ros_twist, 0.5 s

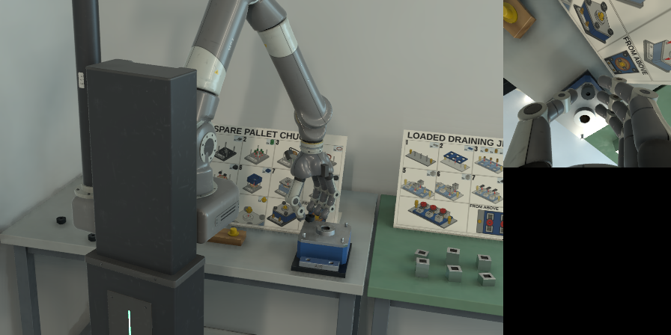R 437 -166 859, 3 -2 -100, 87 -49 4, 34, tips 0 -29 176, 30 27 179, 0 28 178, -30 28 178. Base. Camera -1125 -732 1575, 85 41 -34, 44 -90 3

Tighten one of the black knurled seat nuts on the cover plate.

twist: {linear: {x: 0.001, y: -0.006, z: 0.000}, angular: {x: -0.01, y: 0.01, z: 2.17}}
gripper: {position: 0.035}
thumb: {thumb_x: 0.000, thumb_y: 0.000, thumb_z: 0.000}
index: {index_x: 0.000, index_y: 0.000, index_z: 0.000}
middle: {middle_x: 0.000, middle_y: 0.000, middle_z: 0.000}
ring: {ring_x: 0.000, ring_y: 0.000, ring_z: 0.000}
cmd_vel: {linear: {x: 0.000, y: 0.000}, angular: {z: 0.000}}
